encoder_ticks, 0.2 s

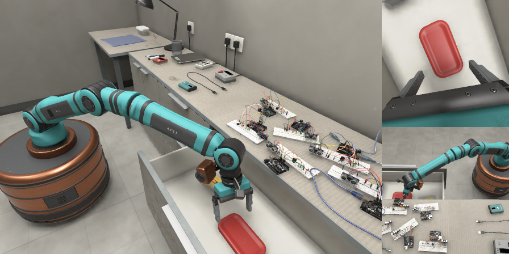R joints 14 60 41 -12 66 -136, 1153 -327 75, 17 -25 -95, -82 -58 0, 110. Camera 1127 -807 756, -21 79 -57, 97 25 0
2213,2731,2512,1907,2797,503,110

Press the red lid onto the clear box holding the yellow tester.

2216,2715,2554,1894,2716,427,110
